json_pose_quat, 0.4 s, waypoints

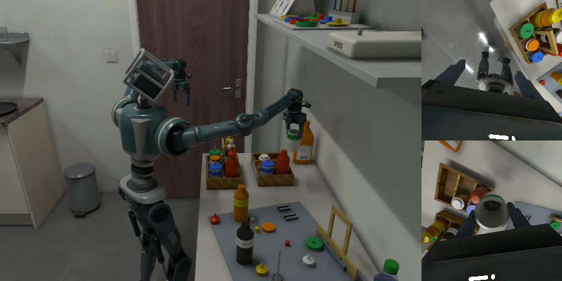R 613 -468 318, 14 0 -99, -3 -100 0, 66. L 335 116 415, 0 0 -100, 0 -100 0, 110. Base. Camera -746 -1351 982, 61 68 -41, 74 -67 -1
{"right": {"position": [0.613, -0.468, 0.318], "rotation": [0.001, 0.998, -0.016, 0.069], "gripper": 0.066}, "left": {"position": [0.335, 0.116, 0.415], "rotation": [0.001, 1.000, 0.000, 0.000], "gripper": 0.110}, "base": [0.000, 0.000, 0.000]}

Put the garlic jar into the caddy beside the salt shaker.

{"right": {"position": [0.611, -0.470, 0.318], "rotation": [0.000, 0.997, -0.016, 0.070], "gripper": 0.062}, "left": {"position": [0.334, 0.114, 0.416], "rotation": [0.000, 1.000, 0.000, 0.000]}, "base": [0.023, 0.027, 0.059]}
